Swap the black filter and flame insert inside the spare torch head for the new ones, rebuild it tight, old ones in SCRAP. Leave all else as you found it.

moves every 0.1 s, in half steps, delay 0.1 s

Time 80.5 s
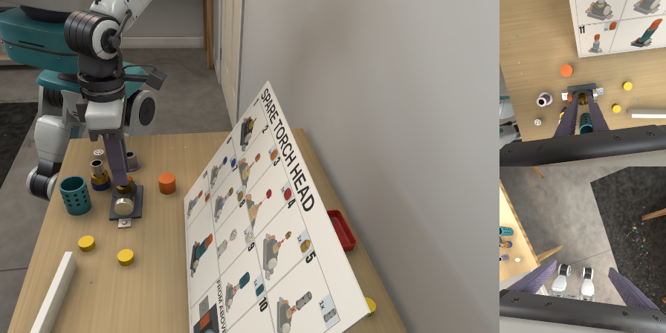C539 R329568423500600500405500532128e278514476 L445617384500600500508500400026e475520446

L500500500500610500500
L500500500500610500500
L500500500500610500500
L500500500500610500500
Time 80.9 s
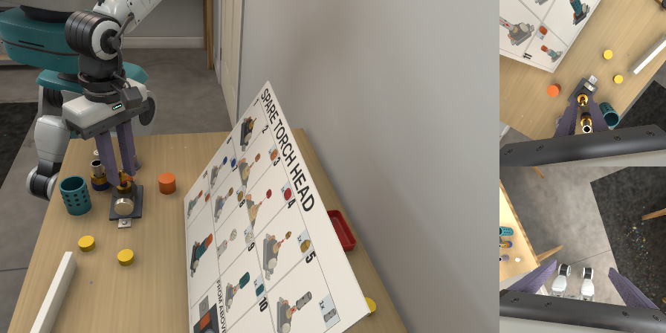C539 R329568423500600500405500532128e277514476 L445618384500600500432500427026e478524447

L500500500500610500500
L500500500500610500500
L500500500500610500500
L500500500500610500500
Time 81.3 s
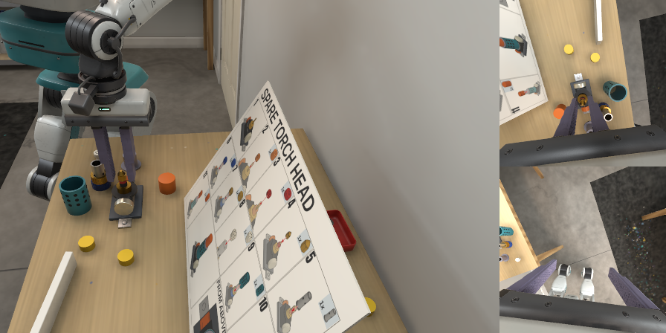C539 R329568423500600500405500532128e277514476 L445617384500600500400500501026e481528447

L500500500500610498500
L500500500500610500500
L500500500500610500500
L502500500500610500500
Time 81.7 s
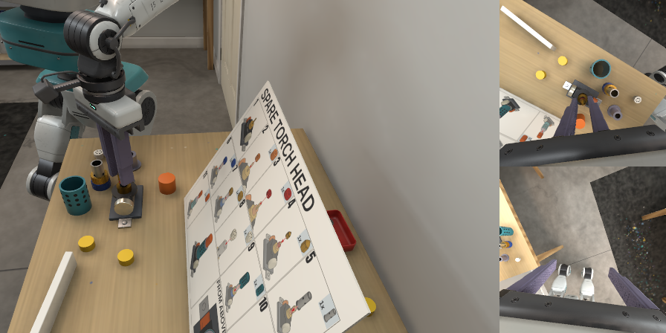C539 R329568423500600500405500532128e277514476 L445617384500600500433500574026e482531447

L500500500500610500500
L500500500500610500500
L500500500500610500500
L500500500500610500500
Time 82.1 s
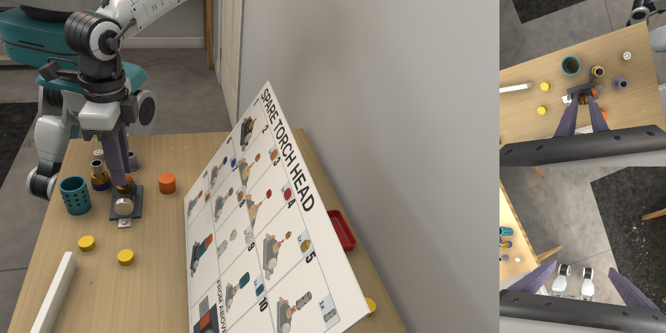C539 R329568423500600500405500532128e277514476 L445617384500600501510499600026e483533447

L500500500500610500500
L500500500500610500500
L500500500500610502500
L500500500500610502500
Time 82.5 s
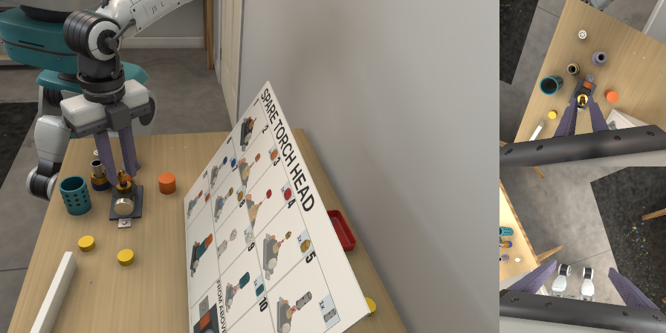C539 R329568423500600500405500532128e278514476 L445617384501600500580499560026e483534447

L500500500500610500500
L500500500500602500474
L500500500500566500500
L500500500500528500500
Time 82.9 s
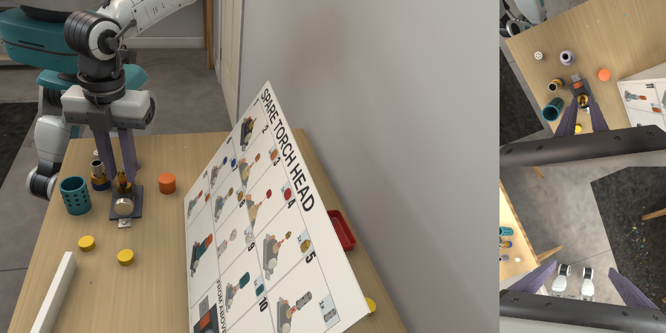C539 R329568423500600500405500532128e278514476 L445617384500600500599500484026e484536447

hold
hold
hold
hold
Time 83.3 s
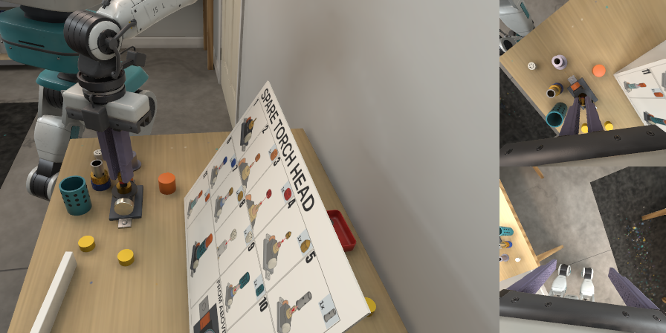C539 R329568423500600500405500532128e278514476 L445617384500600500596500472014e484536447

hold
L500500500500454500500
L500500500500408500500e500502500
L500500500500392500500
L500500500500390500500
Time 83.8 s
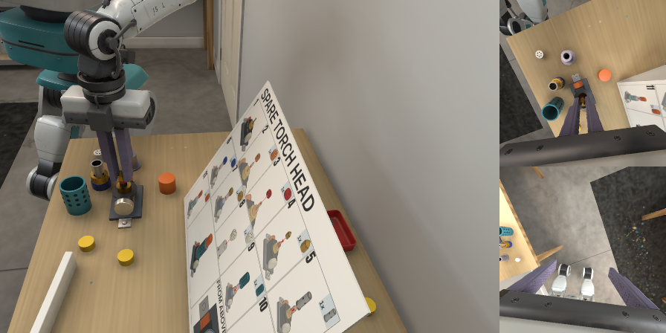C539 R329568423500600500405500532128e278514476 L445617384500600500600500505014e484536447

L500500500500390500500
L500500500500390500500
L500500500500390500500
L500500500500390500500
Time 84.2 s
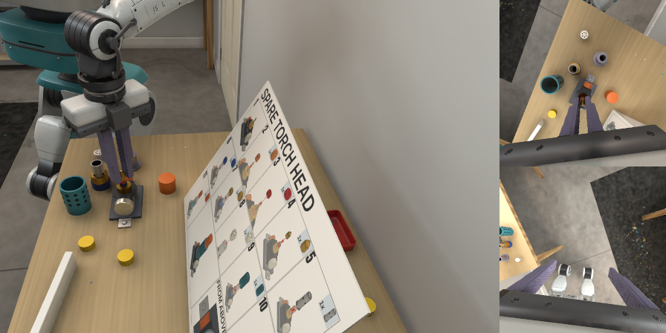C539 R329568423500600500405500532128e278514476 L445617384500600500564500577014e483534447

L500500500500390500500
L500500500500390500500
L500500500500390500500
L500500500500390500500e498496500
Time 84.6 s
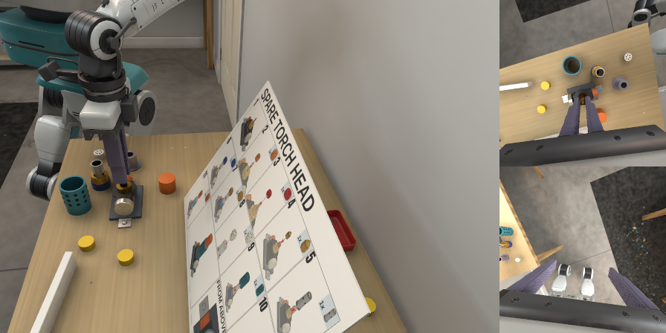C539 R329568423500600500405500532128e278514476 L445617384500600500486500599014e482532447

L500500500500390500500
L500500500500390500500
L500500500500390500500
L500500500500390500500
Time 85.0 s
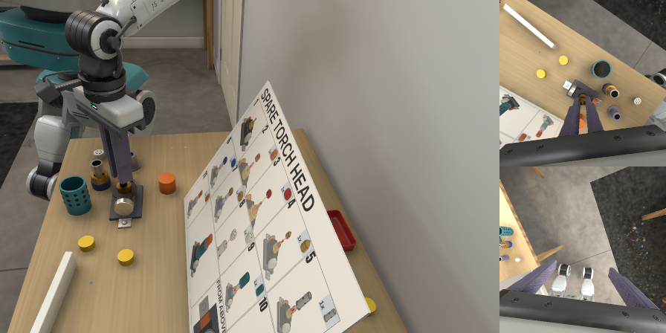C539 R329568423500600500405500532128e278514476 L445617384500600500418500557014e482530447

L500500500500390500500
L500500500500390500500
L500500500500390500500
L500500500502390500500
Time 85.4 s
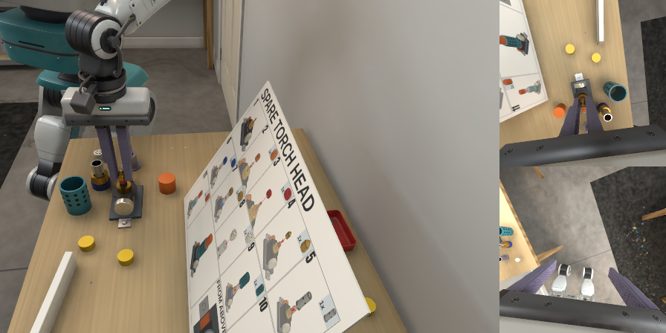C539 R329568423500600500405500532128e278514476 L445617384500600500403500478014e480527447

L500500500502390500500
L500500500500390500500
L500500500500390500500
L500500500500390500500
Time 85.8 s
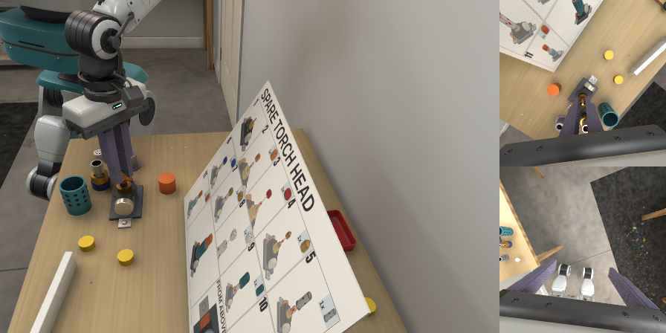C539 R329568423500600500405500532128e278514476 L445617384500600500451500413014e478523447

L500500500500390500500
L500500500500390500500
L500500500500390500500
L500500500500398500512
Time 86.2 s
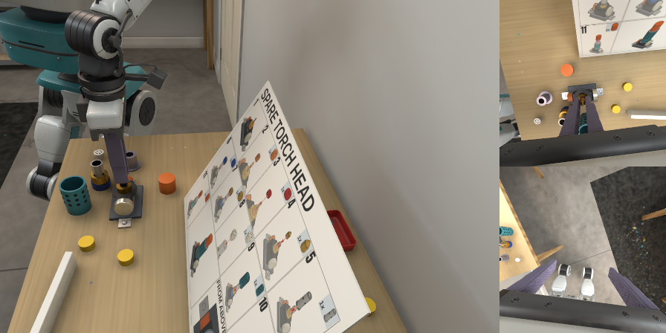C539 R329568423500600500405500532128e278514476 L445617384500600500521500402014e474519446

L500500500500434500500
L500500500500472500500
hold
hold
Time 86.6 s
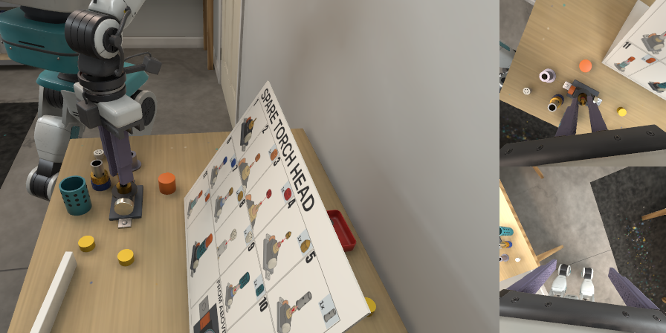C539 R329568423500600500405500532128e278514476 L445617384500600500574500432026e471515446

hold
hold
L500500500500546500500e504506499
L500502500500592500500
L500502500500608500500
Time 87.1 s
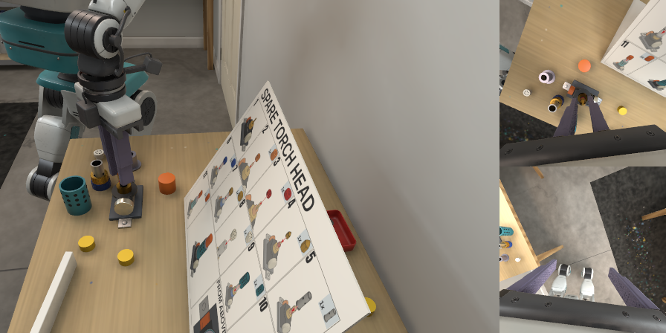C539 R329568423500600500405500532128e278514476 L445617384500600500571500429026e472516446

L500500500500610500500
L500500500500610500500
L500500500500610500500
L500500500500610500500
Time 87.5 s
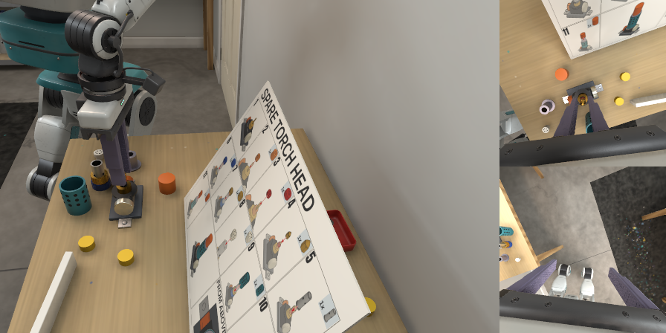C539 R329568423500600500405500532128e278514476 L445617384500600500487500401026e477522447

L500500500500610500500
L500500500500610498500
L500500500500610500500
L500500500500610500500
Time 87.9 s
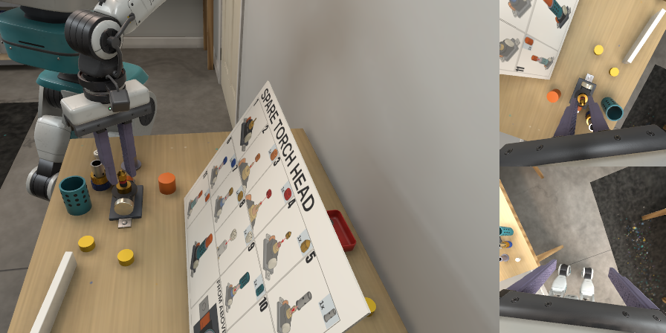C539 R329568423500600500405500532128e278514476 L445617384500600500425500434026e479526447

L502502500500610500500
L500500500500612500500
L500500500500610500500
L500500500500610500500
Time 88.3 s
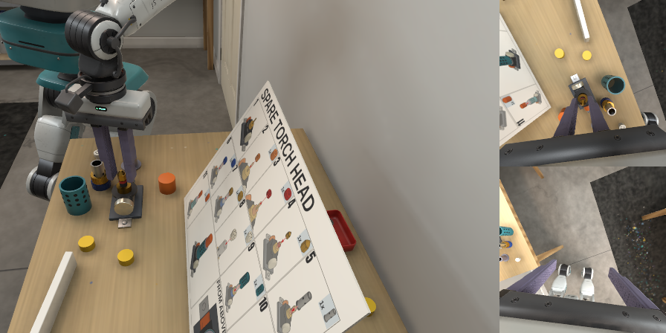C539 R329568423500600500405500532128e278514476 L445617384500600500402500522026e481530447

L500500500500610500500
L500500500500610500500
L500500500500610500500
L500500500500610500500
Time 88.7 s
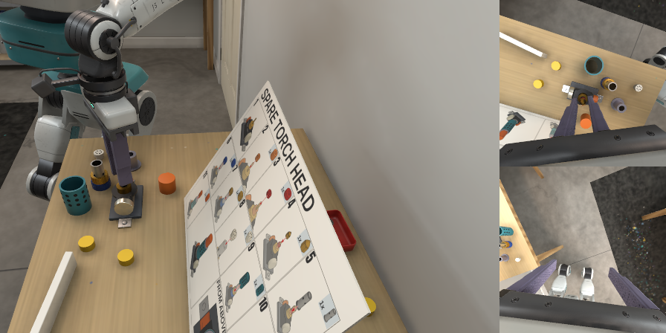C539 R329568423500600500405500532128e278514476 L445617384500600500450500587026e482532447

L500500500500610500500
L500500500500610500500
L500500500500610500500
L500500500500612500500
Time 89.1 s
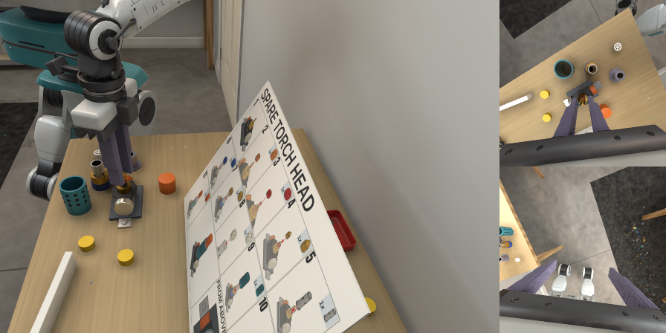C539 R329568423500600500405500532128e278514476 L445617384500600501531499595026e483534447

L500500500500612500500
L500500500500610502500
L500500500500610502500
L500500500500610500500
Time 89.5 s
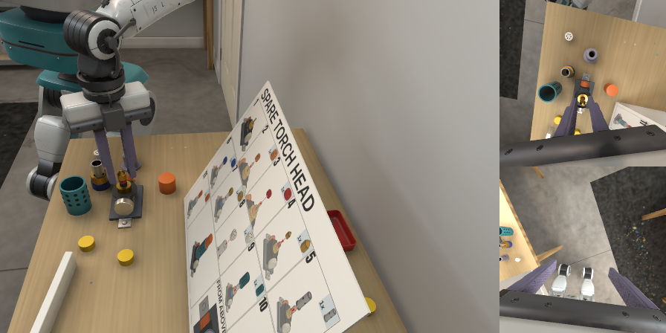C539 R329568423500600500405500532128e278514476 L445617384500600500591500541026e484535447

L500500500500602500474
L500500500500566500500
L500502500500528500500
L500500500500508500500
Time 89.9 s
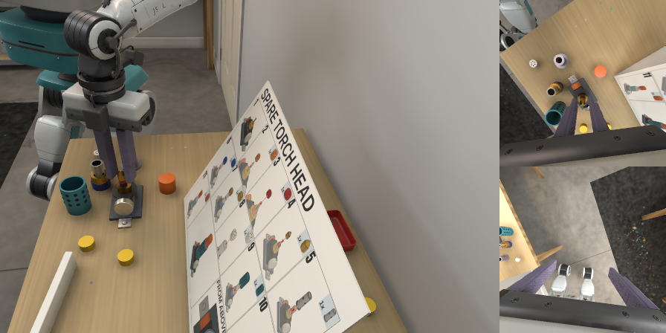C539 R329568423500600500405500532128e278514476 L445617384500600500596500473022e484536447

hold
hold
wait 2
L500500500500454500500
L500500500500408500500
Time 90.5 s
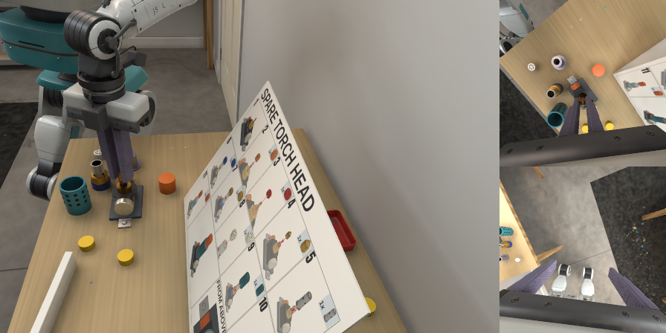C539 R329568423500600500405500532128e278514476 L445617384500600500595500470015e484536447

L500500500500392500500e500500500
L500500500500392500500
L500500500500392500500
L500500500500392500500
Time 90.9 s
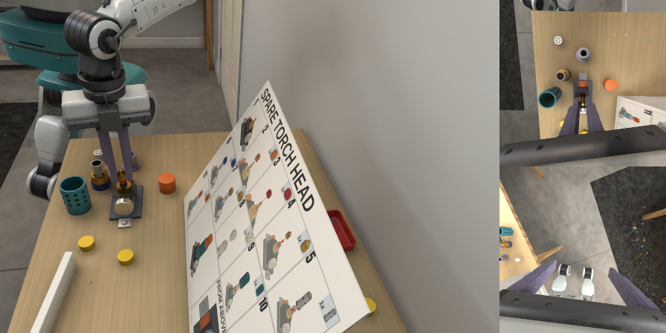C539 R329568423500600500405500532128e278514476 L445617384500600500590500543015e484535447

L500500500500392500500
L500500500500390500500
L500500500500390500500
L500498500500392500500
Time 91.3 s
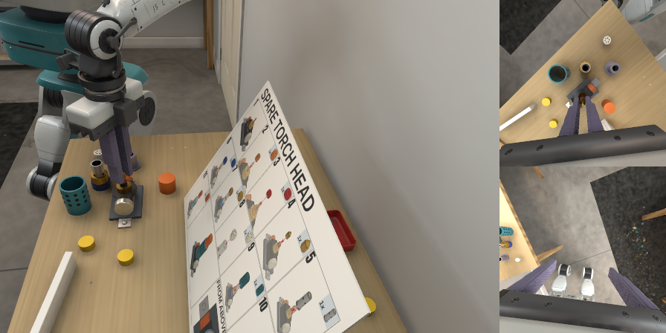C539 R329568423500600500405500532128e278514476 L445617384500600500531500595015e483533447

L500498500500392500500
L500498500500390500500e498494500
L500498500500390500500
L500498500500392500500
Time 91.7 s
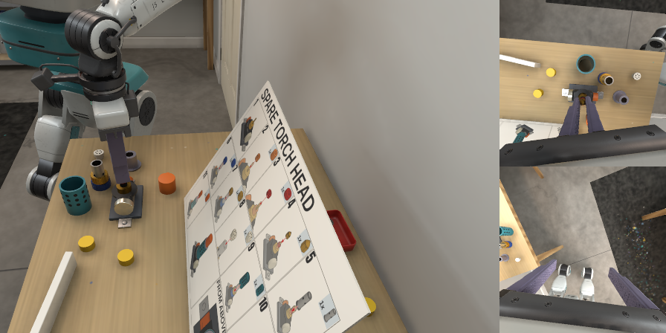C539 R329568423500600500405500532128e278514476 L445617384500600500451500587015e482532447

L500498500500392500500
L500498500500392500500
L500498500500390500500
L500498500500390500500
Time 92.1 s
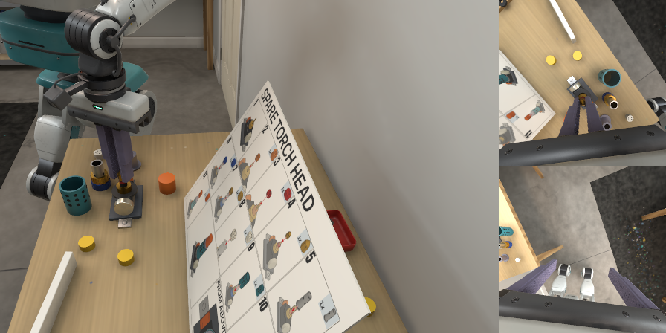C539 R329568423500600500405500532128e278514476 L445617384500600500403500524015e481529447

L500498500500392500500
L500498500500392500500
L500498500500390500500
L500496500500390500500
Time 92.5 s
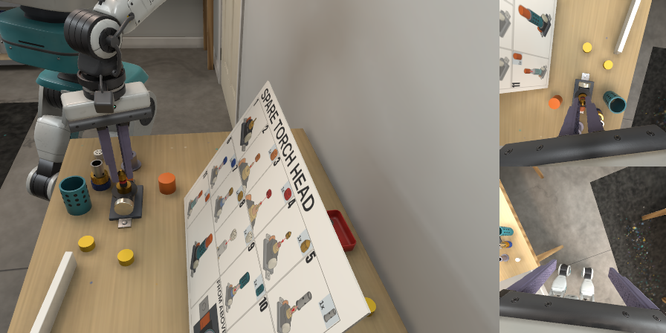C539 R329568423500600500405500532128e278514476 L445617384500600500411500454015e479526447

L500496500500392500500
L500496500500392500500
L500496500500392500500
L500496500500392500500
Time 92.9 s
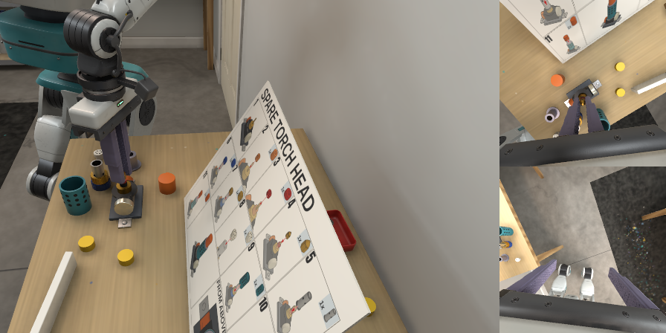C539 R329568423500600500405500532128e278514476 L445617384500600500473500404015e477522447

L500496500500390500500
L500496500500398500500
L500500500500436500500
hold
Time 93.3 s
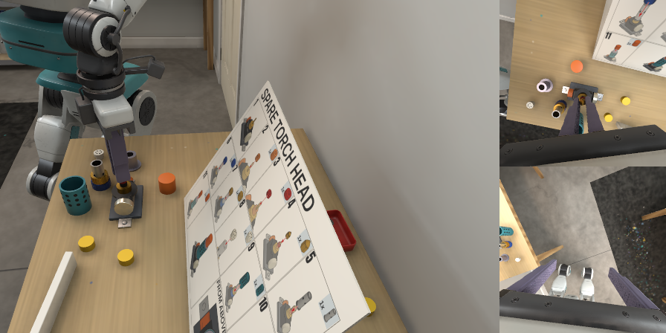C539 R329568423500600500405500532128e278514476 L445616384500600500559500419015e473517446

hold
hold
L500490502
L502476500
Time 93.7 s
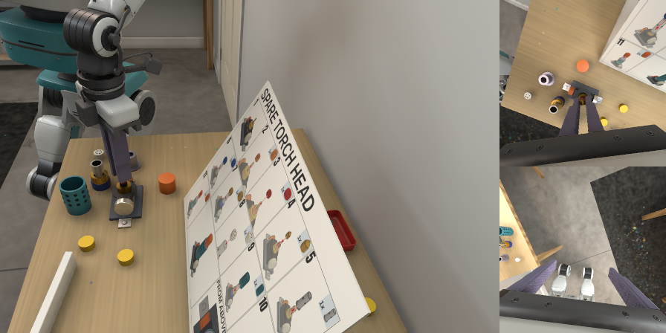C539 R329568423500600500405500532128e278514476 L445616384500600500566500425015e472516446

L506460501
L513454498500502500500
L529474498500514500500
L548502495500528500500
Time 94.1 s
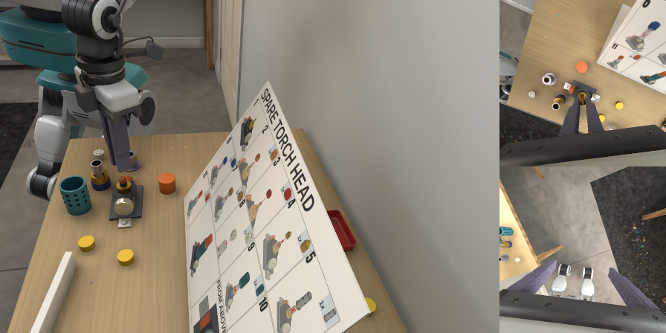C539 R329568423500600500405500532128e278514476 L446609384500600500566500425015e473514449

L558520496500534500500
L558526496500534500500
L552534496500532498500
L546546497500528498500
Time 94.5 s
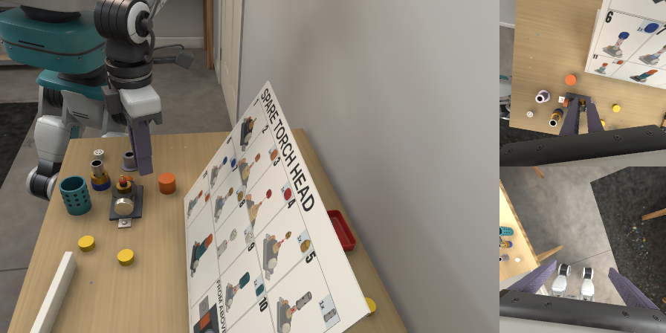C539 R330568423500600500405500532128e277514476 L456611383499600500550500413015e480520451

L529562498500518500500
L513574497
L502572498
L500560500
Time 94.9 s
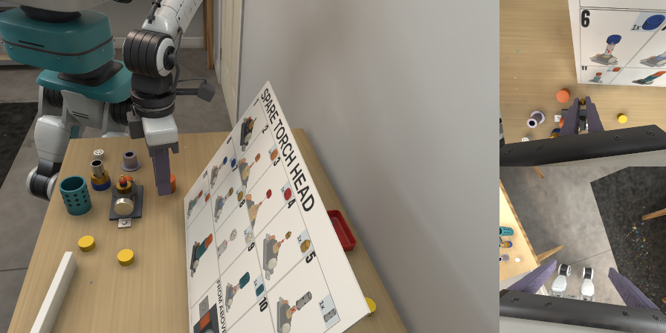C539 R330568423500600500405500532128e277514476 L464624383500600500534501406015e482527449

L500538500
L500518500500500500515
hold
L498500500
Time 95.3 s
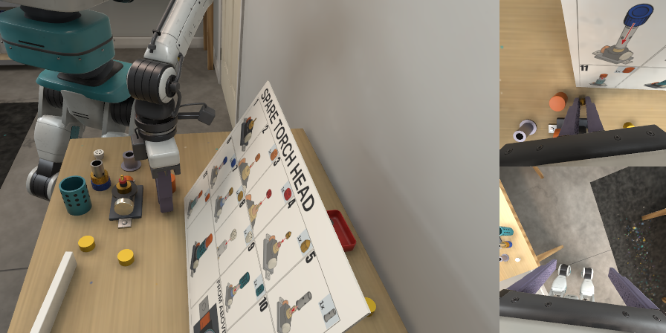C539 R330568423500600500405500532128e278514476 L465634383500600500534500406015e481530446

hold
hold
hold
hold
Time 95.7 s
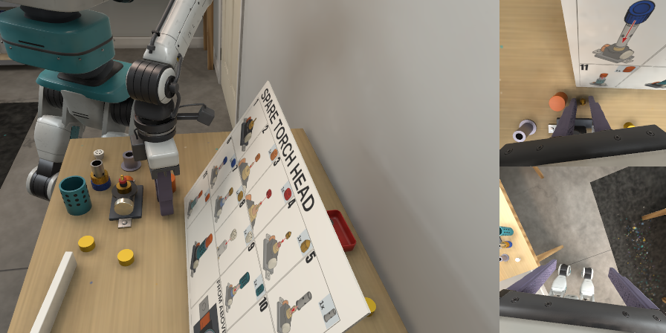C539 R329568423500600500405500532128e278514476 L464634383500600500534500406030e481530446

hold
L500486500e497488504
L500468500
L500444500
L496428499
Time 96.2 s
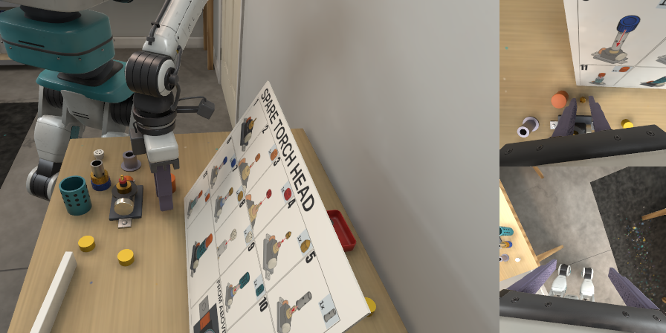C539 R329568423500600500405500532128e278514476 L464630383500600500534500406030e481528447

L479428502500506500500
L458436504500512500500
L440446506500516500500
L429458506500518500500
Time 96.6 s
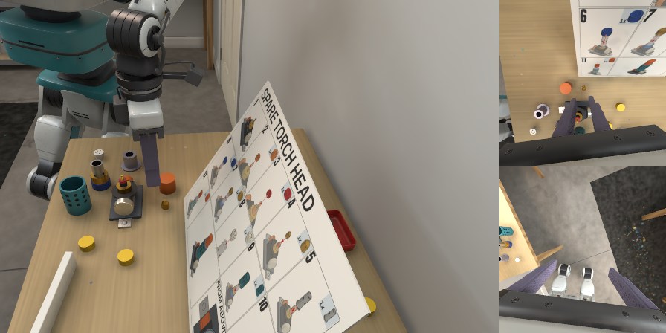C539 R329568423500600500405500532128e278514476 L458614383500600500528500404030e481523451

L436482505500518500500
L450506506502512500500
L471532502502506500500
L490548500
